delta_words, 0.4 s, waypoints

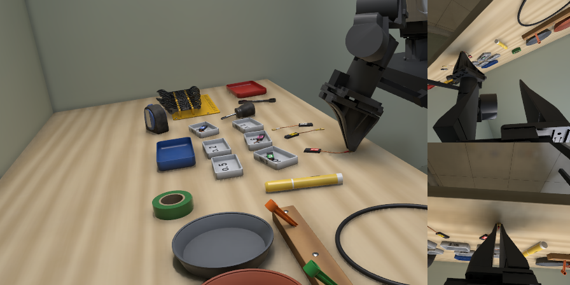R 224 295 762, -49 87 -5, 11 1 -99, 7. L 330 151 614, -87 44 21, -35 -26 -90, 75. Camera 1089, -4 32 95, 99 13 0

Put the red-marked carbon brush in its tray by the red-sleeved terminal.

R left 40 up 89 away 25 cw 1 tipleft 1 close 2 L right 0 tipaway 0
